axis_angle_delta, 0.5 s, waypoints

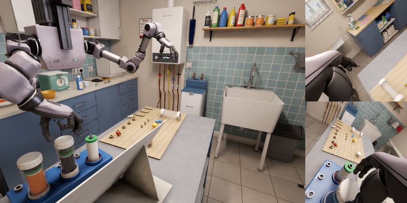R 638 -334 215, 1 1 -100, 20 98 1, 64, tips 15 8 124, 24 86 125, 5 86 125, -11 40 66, -27 38 60. L 592 425 424, 0 0 -100, -100 0 0, 96, tips 15 12 123, 26 -105 124, 5 -106 125, -16 -106 122, -40 -102 103. Base. Camera 1149 -539 496, -54 77 -33, 82 57 1

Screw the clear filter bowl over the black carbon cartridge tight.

right position: -0.1 0.0 -2.1; rotation: -0.03 0.02 1.00 9.7; gripper: 6.0; thumb: 0.0 0.3 0.0; index: 0.0 -0.2 0.0; middle: 0.0 -0.2 0.0; ring: 0.0 0.0 0.0; little: 0.0 0.0 -0.1
left position: 0.0 0.0 0.0; thumb: 0.0 0.0 0.0
base: 0.0 0.0 0.0
